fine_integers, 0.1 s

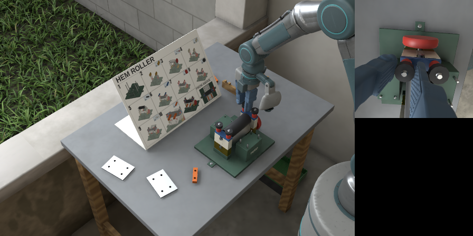R 523 -12 149, 0 0 -100, -99 12 0, 24. Base. Camera -177 817 1189, 56 -42 -72, -62 -78 -3
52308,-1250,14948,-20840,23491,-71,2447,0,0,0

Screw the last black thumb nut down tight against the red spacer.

52341,-1450,14927,-23178,21249,-67,0,-14,-7,0
